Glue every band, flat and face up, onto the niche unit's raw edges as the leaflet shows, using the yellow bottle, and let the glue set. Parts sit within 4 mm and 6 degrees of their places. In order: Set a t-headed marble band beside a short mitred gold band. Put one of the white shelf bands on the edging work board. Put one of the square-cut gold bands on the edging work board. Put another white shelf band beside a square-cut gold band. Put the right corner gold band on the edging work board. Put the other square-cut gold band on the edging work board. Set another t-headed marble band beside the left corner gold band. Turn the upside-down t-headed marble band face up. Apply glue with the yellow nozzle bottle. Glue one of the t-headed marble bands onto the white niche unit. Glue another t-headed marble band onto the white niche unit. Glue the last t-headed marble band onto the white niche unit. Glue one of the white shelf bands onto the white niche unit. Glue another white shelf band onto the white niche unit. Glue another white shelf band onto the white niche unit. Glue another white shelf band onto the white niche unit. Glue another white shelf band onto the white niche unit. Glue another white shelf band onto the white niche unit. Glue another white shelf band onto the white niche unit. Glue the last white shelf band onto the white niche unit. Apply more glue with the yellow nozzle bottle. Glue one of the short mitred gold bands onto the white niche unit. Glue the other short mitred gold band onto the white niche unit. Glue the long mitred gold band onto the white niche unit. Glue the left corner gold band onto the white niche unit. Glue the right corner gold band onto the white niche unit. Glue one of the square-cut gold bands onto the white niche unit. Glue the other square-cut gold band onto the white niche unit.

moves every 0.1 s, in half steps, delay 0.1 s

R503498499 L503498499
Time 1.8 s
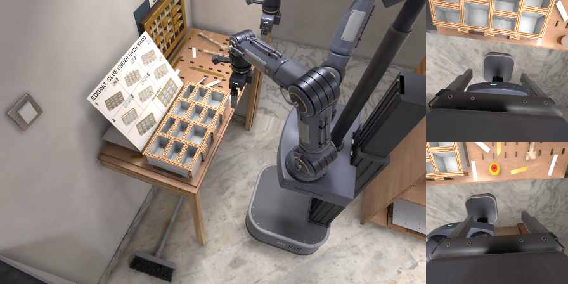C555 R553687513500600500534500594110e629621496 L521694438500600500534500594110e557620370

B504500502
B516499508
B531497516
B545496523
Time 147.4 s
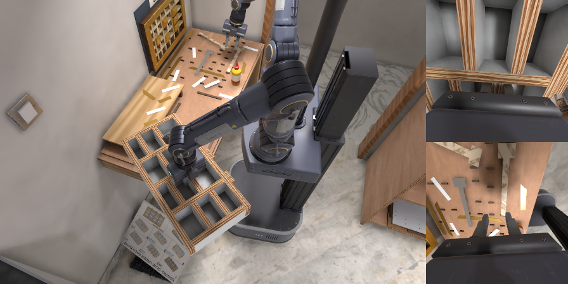C555 R518728558479597492595519475040e571611530 L476713364501600499585500552018e535604359

R477454498489478534500 L497500593503532503500
R475454497490480533500e523504497 L498498591503532503500e464508508
R475454497490480533500e521504503 L497498593504530502500e458510510
R475456497490480533500e515508505 L497500589503530503500e456510515
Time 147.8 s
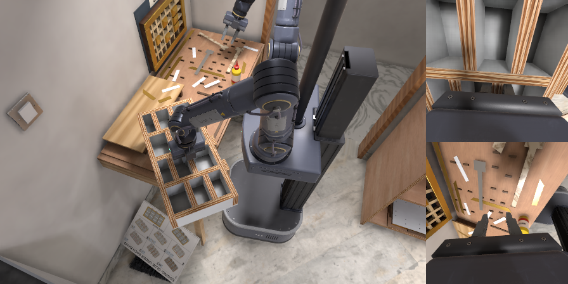C555 R512718557459589481591539487040e575610529 L475716383501600498595499531018e527605361

R473454497491478533500 L498502591505532504500e454512523
R476454496491478533500 L498504591505532502500e452512529
R477454496490480533500 L499508590505530502500e444516536
R479458497491482529500 L499514585504530502500e446520541
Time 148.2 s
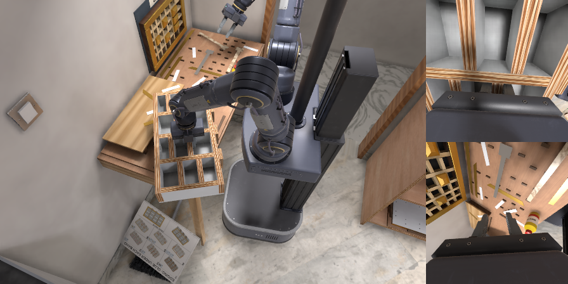C555 R507709557443575468580560497040e578612531 L475719402502600498600499508018e516607368

R488472497494488519500 L500520588505532502500e444524547
L501524584505530502500e445528550
R503496499 L501526580505530502500e446530552
L502530578504530502500e445534559
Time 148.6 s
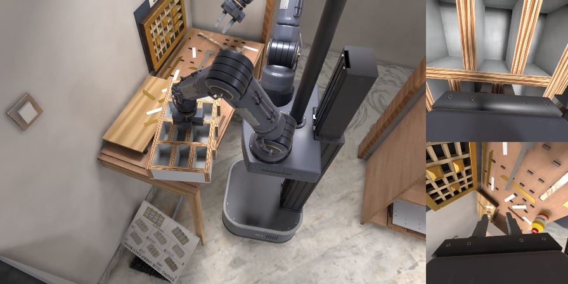C555 R504704557438567461573568500040e579614533 L474725418501600497599498488018e506610376

L498538572504530502500e447540559
R503500497 L497546565506528501500e449546560
L493550550506518501500e455544552
L490546533506506501500e463542543
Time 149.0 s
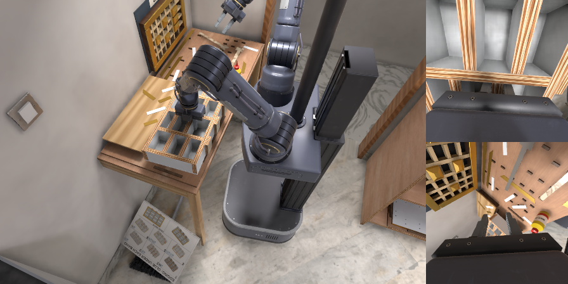C555 R504704557438568461573568500040e579614533 L474736434501600496594498466018e494618390

L490538517e473536530
L492526507e480528515
L496506500e487516505
L501492498e497506497
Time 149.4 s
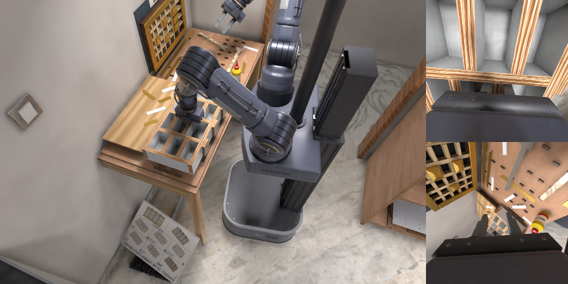C555 R504704557438568461573568500040e579614533 L472748440501600496593498463018e487625398

Le500502496
hold
L501486498504500500500
hold
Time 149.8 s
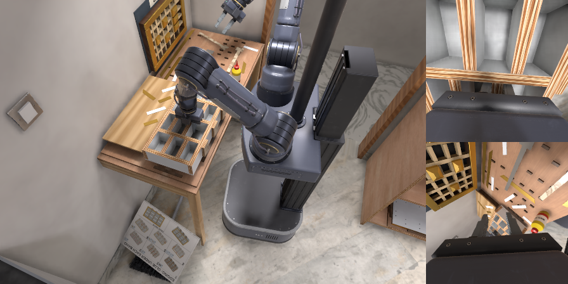C555 R504704557438568461573568500040e579614533 L472748440501600497593498463018e487626398

R502498496 L501488498504500500500
R501496494 L503488499504500500500
hold
hold
